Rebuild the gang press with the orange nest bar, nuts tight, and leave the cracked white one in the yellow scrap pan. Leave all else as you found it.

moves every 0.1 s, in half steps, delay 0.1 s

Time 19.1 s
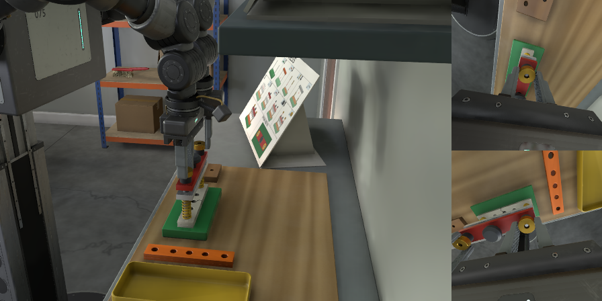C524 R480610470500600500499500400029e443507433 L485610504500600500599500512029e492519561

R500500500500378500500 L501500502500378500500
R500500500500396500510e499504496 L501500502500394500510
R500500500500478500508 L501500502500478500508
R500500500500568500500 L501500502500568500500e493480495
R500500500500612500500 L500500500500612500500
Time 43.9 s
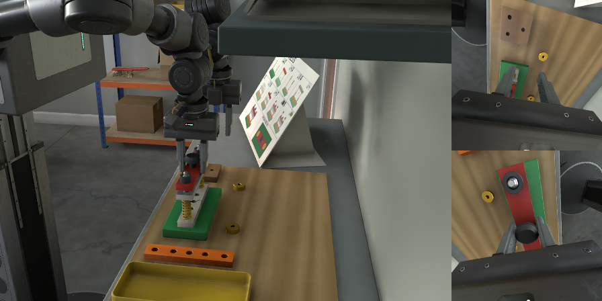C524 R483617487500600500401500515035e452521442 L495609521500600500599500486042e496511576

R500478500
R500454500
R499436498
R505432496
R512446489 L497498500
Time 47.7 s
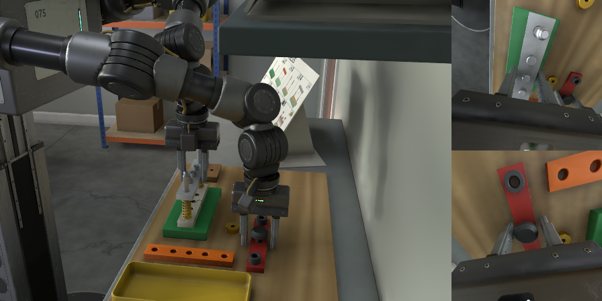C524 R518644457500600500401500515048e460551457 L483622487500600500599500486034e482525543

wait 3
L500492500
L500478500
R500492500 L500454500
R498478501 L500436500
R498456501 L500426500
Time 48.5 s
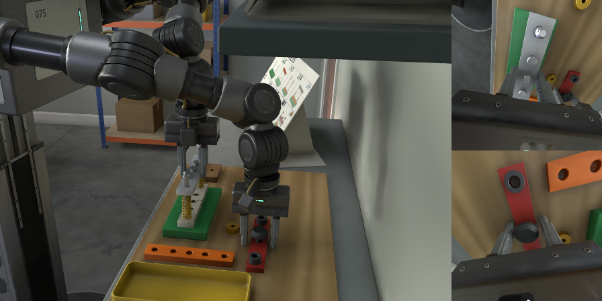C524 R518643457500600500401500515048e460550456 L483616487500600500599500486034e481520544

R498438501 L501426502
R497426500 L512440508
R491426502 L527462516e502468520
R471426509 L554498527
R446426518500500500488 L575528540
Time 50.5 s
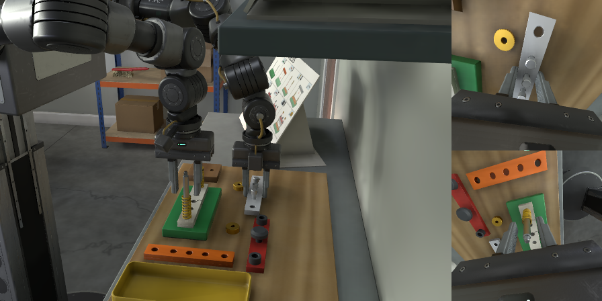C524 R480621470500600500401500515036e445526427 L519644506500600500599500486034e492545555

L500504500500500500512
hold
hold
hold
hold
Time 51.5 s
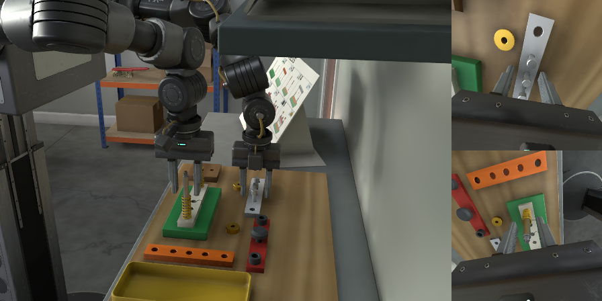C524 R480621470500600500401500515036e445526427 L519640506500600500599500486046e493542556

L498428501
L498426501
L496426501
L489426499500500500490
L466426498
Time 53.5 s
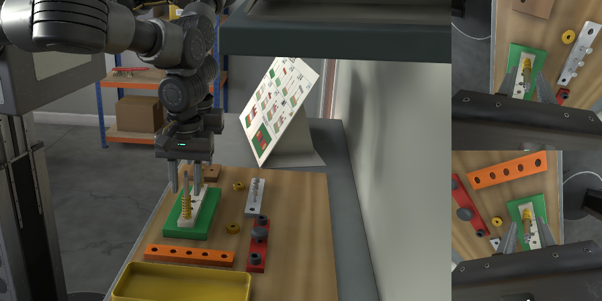C524 R480621470500600500401500515036e445526427 L485620504500600500599500486036e493526560

L501500502
hold
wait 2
R498506501 L499506498
R498514501 L499514498
R500526500 L500526500
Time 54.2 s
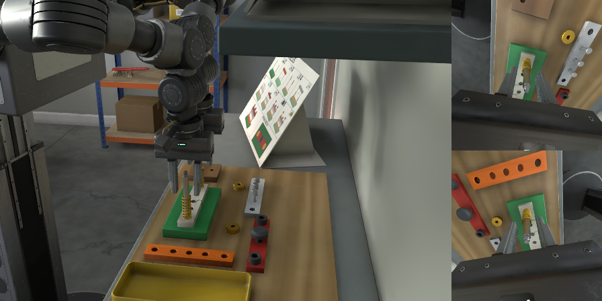C524 R480621470500600500401500515036e445526427 L485621504500600500599500486036e493526560

R500532500 L500532500
R500526500 L500526500
R500512500 L502514499
R500504500
hold
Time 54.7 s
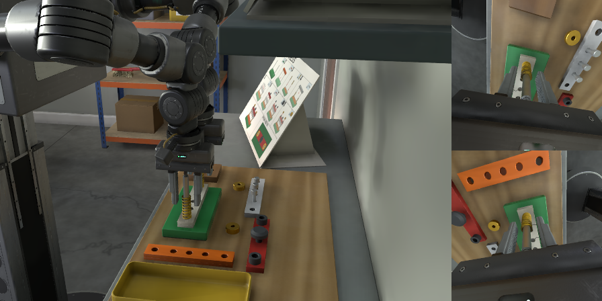C524 R480627470500600500401500515036e446531427 L486627504500600500599500486036e494531559

hold
R500498500500500500479 L500500500500502500480
hold
hold
hold
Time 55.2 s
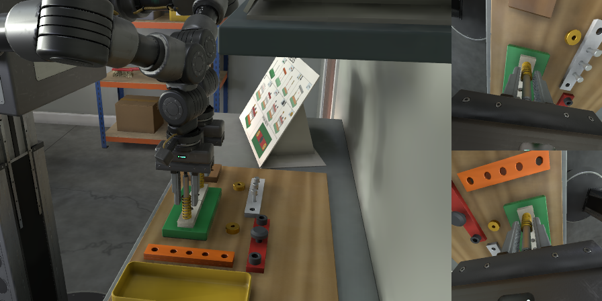C524 R480627470500600500401500515020e446531427 L486627504500600500599500485020e493531558

hold
L498500501500500500496
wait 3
R500490500 L500492500
R500478500 L500484500
R498456501e495464504 L500466500
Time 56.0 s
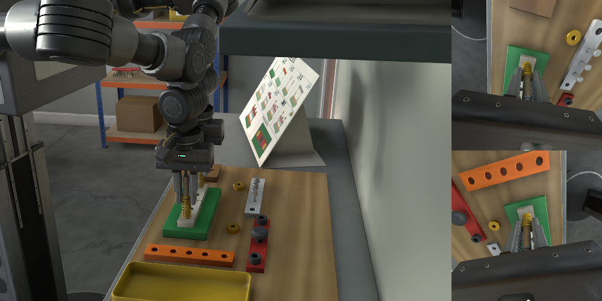C524 R480625470500600500401500515019e446529427 L485626504500600500599500485019e493530559

R498438501 L500452500
R498428501 L500444500
R500426500 L498444501
R500426500e484442506 L500444500e492456507
R500428500e482430513 L500444500e491456508
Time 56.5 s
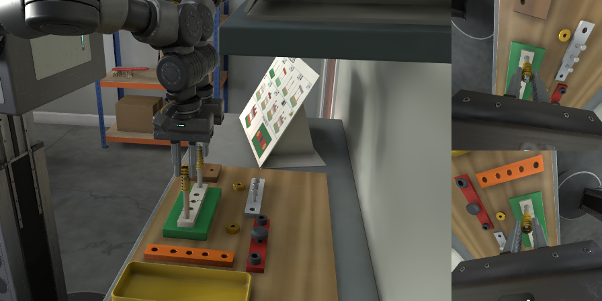C524 R480609470500600500401500515019e443519427 L485613504500600500599500485019e493523561

R501438502e485440513 L498444501e491460508
R509452498 L500446503e491462508
R530482489 L501446504e487452509
R552516481 L502450509e485448513
R574546472 L507460529e497456532
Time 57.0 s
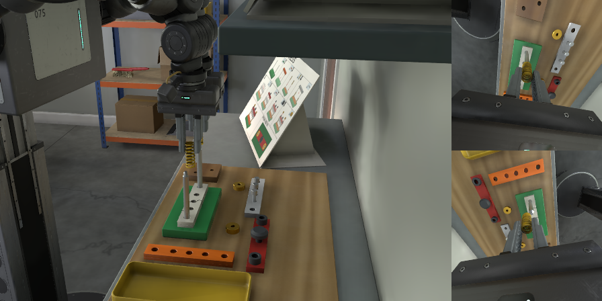C524 R485598468500600500401500515019e440507430 L485598505501600500599499485019e490511563

R584564469 L511476552e511474552
R575574474 L513496566e520490562
R558576481 L510510566
R533574489 L506512546
R510574494 L502508520
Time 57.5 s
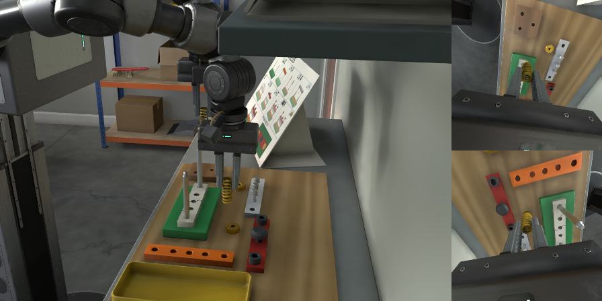C524 R503617462499600500401499515019e451523438 L488596520500600500599500485019e493505577

R500574497 L498502504
R497572497
R500560500
R500546503
R501528502
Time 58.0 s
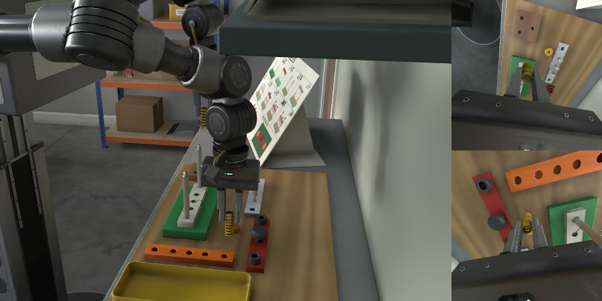C524 R503634461500600500401500515019e453535439 L488596520500600500599500485019e494505578

R500516500500500500513
hold
hold
hold
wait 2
R497490500
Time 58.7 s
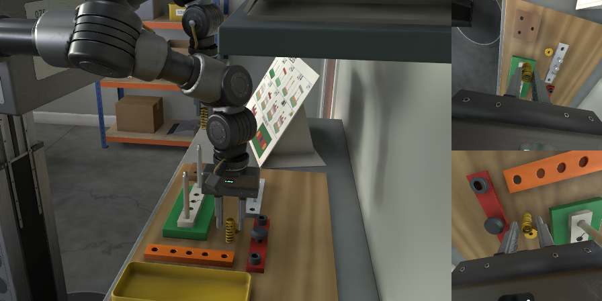C524 R503636461500600500401500515032e454537440 L488596520500600500599500485019e494505578

R497478500
R500458500
R500440503 L498500501
R489428512
R474426525
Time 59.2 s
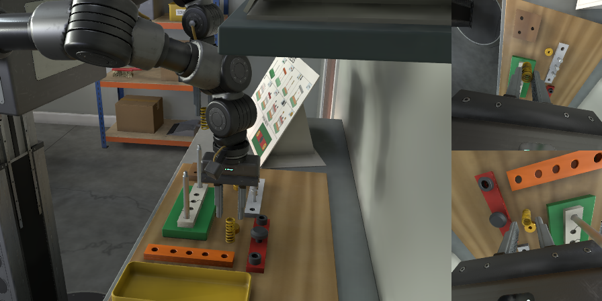C524 R503628461500600500401500515032e452531438 L488596520500600500599500485019e494505578

R456434544
R441446560500500500518
R433476569e493476498
R433508569e502498506
R445540559e511522509
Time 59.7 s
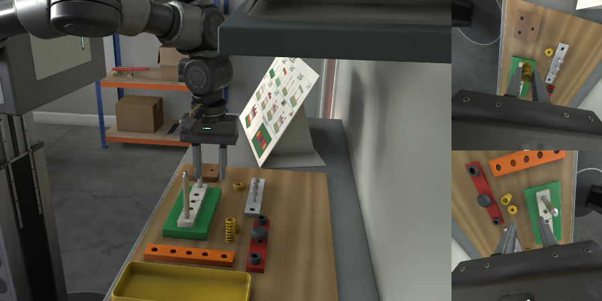C524 R489614476501600500401501515050e449521436 L488596520500600500599500485019e494505578

R462562542e516542512
R479574521e515550508
R492570507
R498556501
R500538500
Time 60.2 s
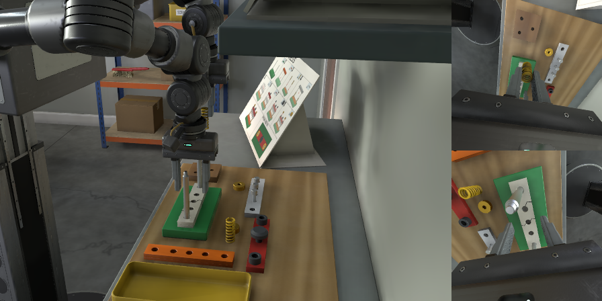C524 R482630483500600500401500515050e453532438 L488596520500600500599500485019e494505578

R498518501
hold
hold
hold
R502506499
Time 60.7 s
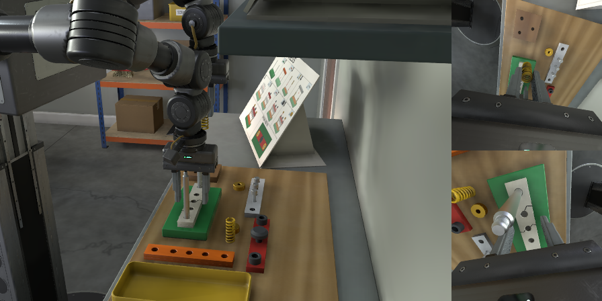C524 R482634483500600500401500515050e453534439 L488596520500600500599500485019e494505578

R503514500
R501522502
R500524500
R499516498
R500506500
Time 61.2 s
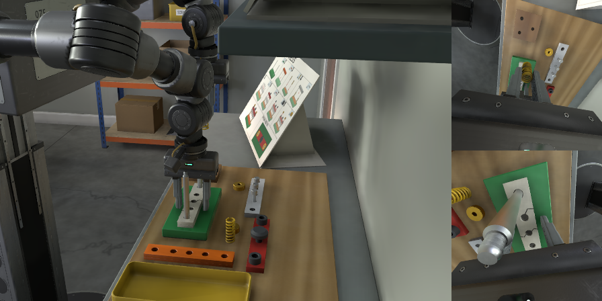C524 R482638483500600500401500515050e453537439 L488596520500600500599500485019e494505578

hold
hold
R500500500500500500476
hold
hold
hold
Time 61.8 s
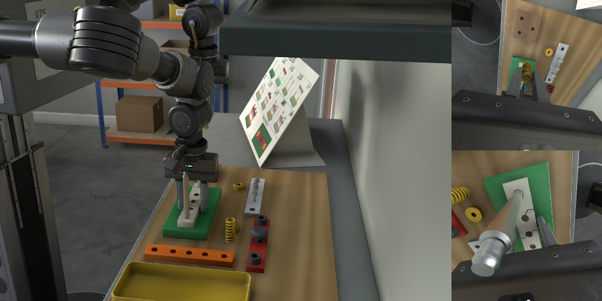C524 R482639483500600500401500515034e454538439 L488596520500600500599500485019e494505578

hold
hold
hold
R500498500500500500490
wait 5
R500490500
R500478500
R500456500
R500438500
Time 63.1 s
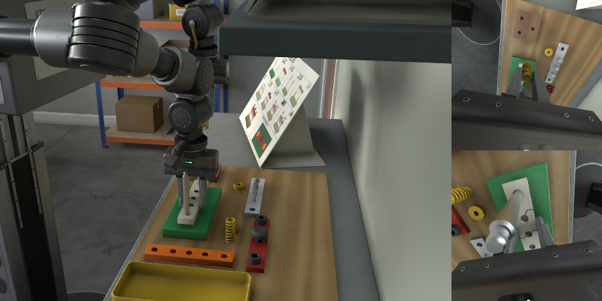C524 R482635483500600500401500515034e453537439 L488596520500600500599500485019e494505578

R500428500e492442499
R500426500
R500424500
R500424500
R500424500
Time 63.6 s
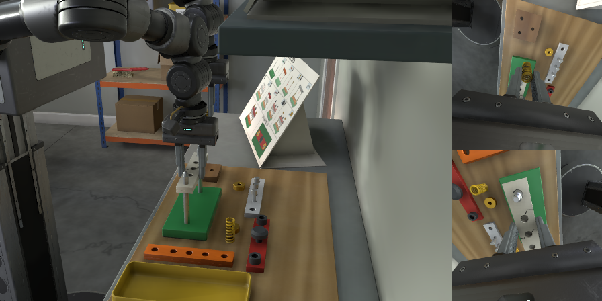C524 R482616483500600500401500515034e451523438 L488596520500600500599500485019e494505578

R500424500
R500426500
R498428501e480438510
R499444498500498500500e479438513
R499464493500494500500e484458506
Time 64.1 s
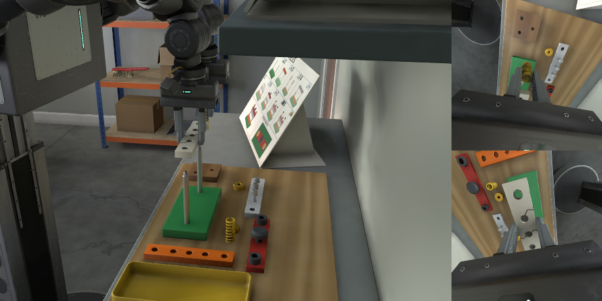C524 R483597483500600500401500515034e446509438 L488596520500600500599500485019e494505578

R502484472500480500500
R505498445500464500500
R505516421501448502500
R506532404500438500500
R506552398500434500500
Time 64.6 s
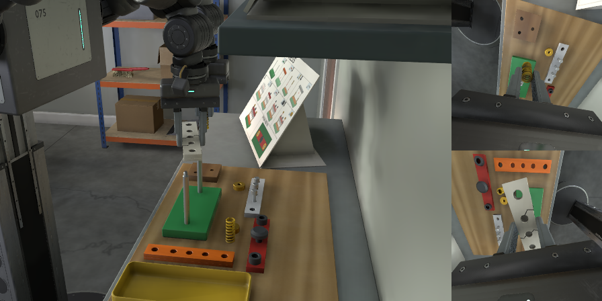C524 R483596470499600500401499483034e441504433 L488596520500600500599500485019e494505578

R506564398500430500500
R506572398499428498500
R506574398499430498500e485556452
R506574398499430498500e485566452
R506574398500430500500e483574454
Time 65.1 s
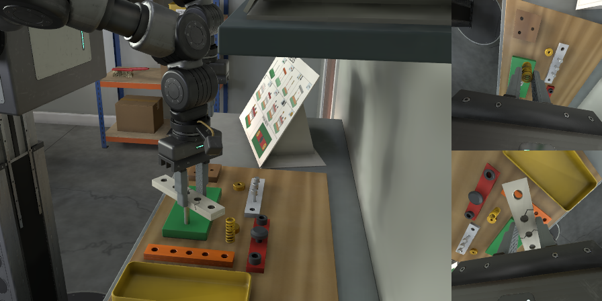C524 R486616440499600500437500422034e435518418 L488596520500600500599500485019e494505578

R508572400502432499500e483574459
R506570407499436498500e489566472
R505556427499450498500e495548486
R503540449499466498500e498540491
R501520477499482498500
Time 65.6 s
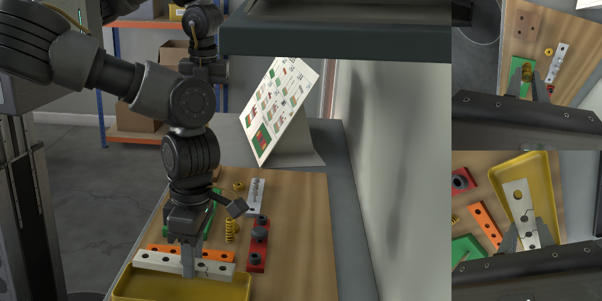C524 R487632419499600500480500402034e433532412 L488596520500600500599500485019e494505578

R500506494
R501498502500498500500
hold
hold
hold
R500508500
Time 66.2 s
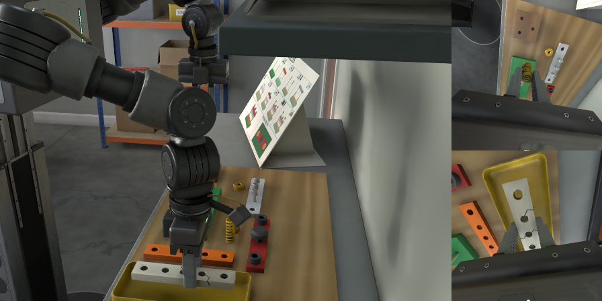C524 R487634417500600500485500401034e433535411 L488596520500600500599500485019e494505578

R500520500
R501534502
R501542502
R500534500
R499520498
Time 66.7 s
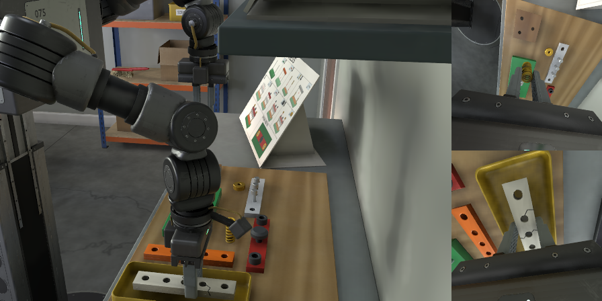C524 R487641417499600500485500401034e435541412 L488596520500600500599500485019e494505578

R500506500
R498502501500500500512
hold
hold
hold
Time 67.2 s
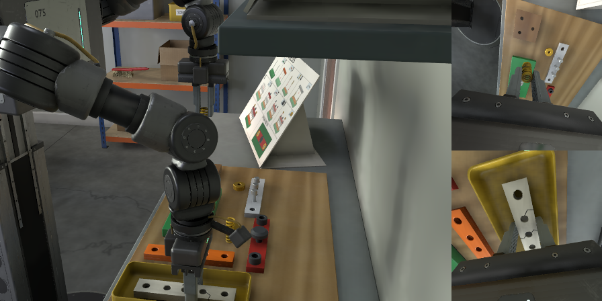C524 R487643417500600500485500401036e435541412 L488596520500600500599500485019e494505578

hold
hold
R500490500
R498478501
R498458504
R501444513
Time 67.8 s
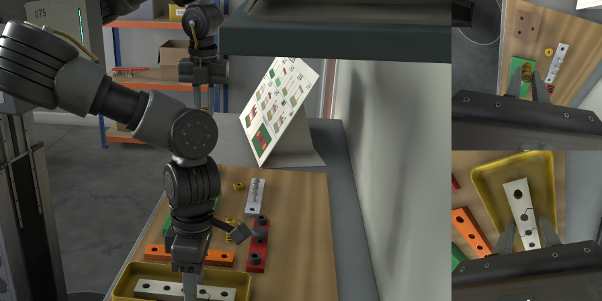C524 R487640417500600500485500401046e434538411 L488596520500600500599500485019e494505578

R500452537
R499470562500500500504
R499488584
R500502594
R500524588
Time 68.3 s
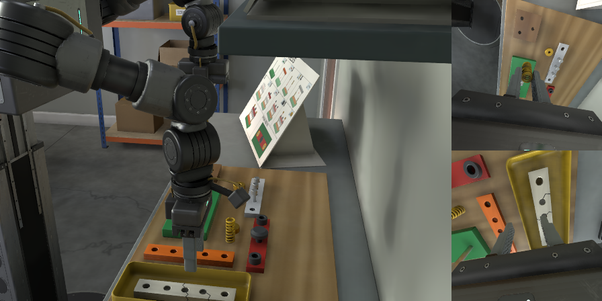C524 R487631429500600500485500401050e435534413 L488596520500600500599500485019e494505578

R499540575
R498538549
R500524521
R498512507
hold
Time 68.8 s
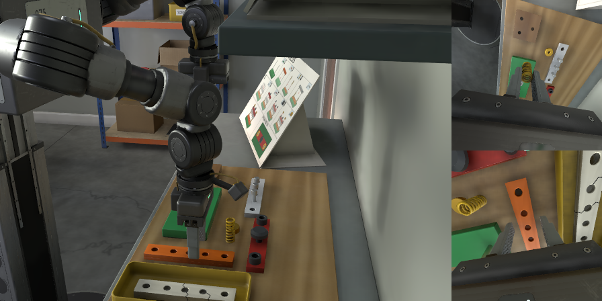C524 R487639446500600500485500401050e441540419 L488596520500600500599500485019e494505578

hold
hold
R503506500
R503514500
R501522502e507506508
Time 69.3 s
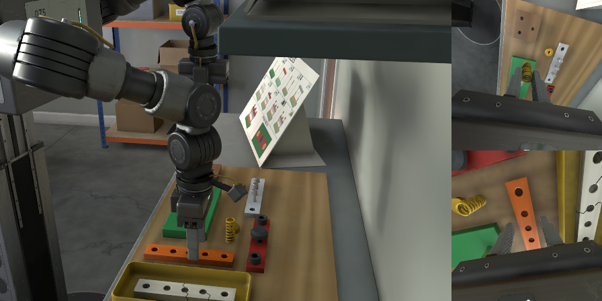C524 R487640445500600500485500401050e441541419 L488596520500600500599500485019e494505578

R500524500e505510506
R500514500
R500506500
hold
hold
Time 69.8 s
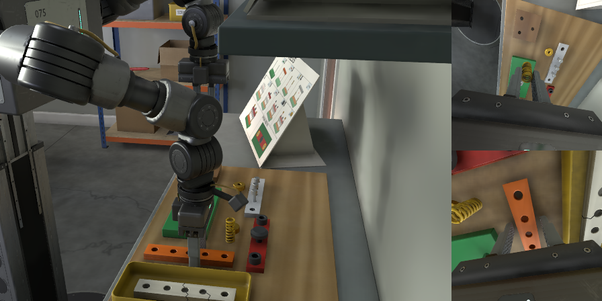C524 R487644445500600500485500401050e442542420 L488596520500600500599500485019e494505578

R498500501500500500476
hold
hold
R500498500
hold
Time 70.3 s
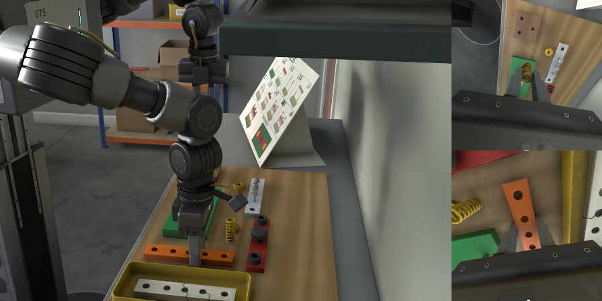C524 R487644446500600500485500401034e442542420 L488596520500600500599500485019e494505578

hold
R500490500
R500478500
R500456500
R498438501
R500426500
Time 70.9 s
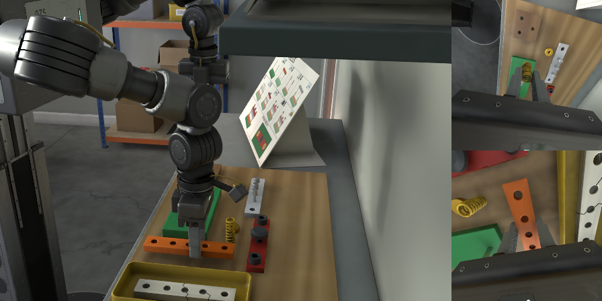C524 R487635445500600500485500401034e441536419 L488596520500600500599500485019e494505578

R498426501
R498424504500504500500
R498424510498510501500
R497426527498532501500
R495428549501558502500e504448523
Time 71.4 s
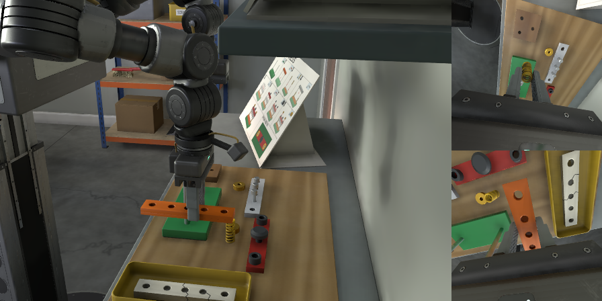C524 R487615448500600500474500403034e438524418 L488596520500600500599500485019e494505578

R491432569501580502500e509440535
R489440581500594500500e514442543
R487462586498600501500e520464544
R489486584501602502500e525480547
R489502581501602502500e528496544
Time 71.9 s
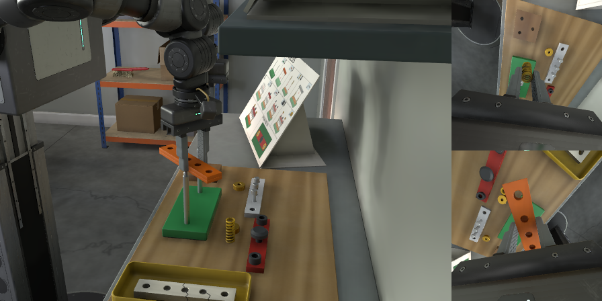C524 R484603467500600500415500447034e441514427 L488596521500600500599500485019e494505578

R491506575500594500500e529508541
R492510560500574500500e522502537
R493510543500552500500e515496529
R496504522500528500500e508498515
R498502507e501500502
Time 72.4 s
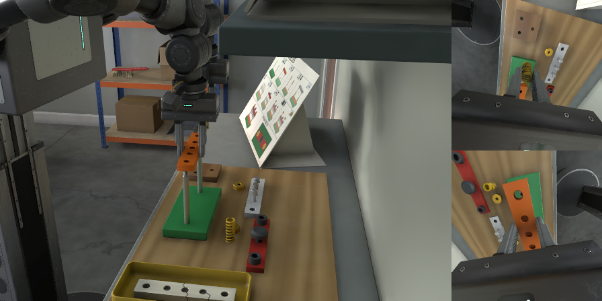C524 R482605483500600499401500513034e447513438 L488596520500600500599500485019e494505578

hold
hold
hold
hold
R500502503
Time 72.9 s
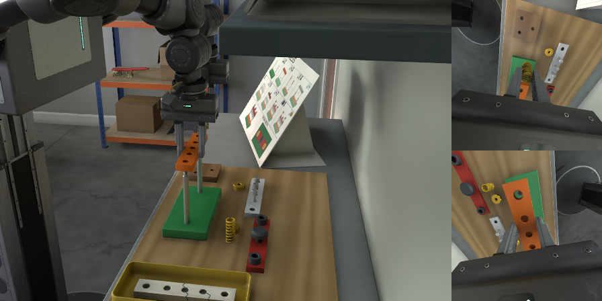C524 R482606483500600500401500514034e448513438 L488596520500600500599500485019e494505578

R500508503
R498514501
R500518500
R500520500
R498522501502502499500
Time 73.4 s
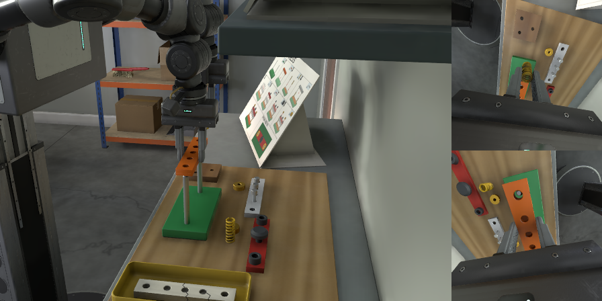C524 R483609483500600500401500514034e449515438 L488596520500600500599500485019e494505578

R498526501
R498534501
R498556501
R501572502
R500560503
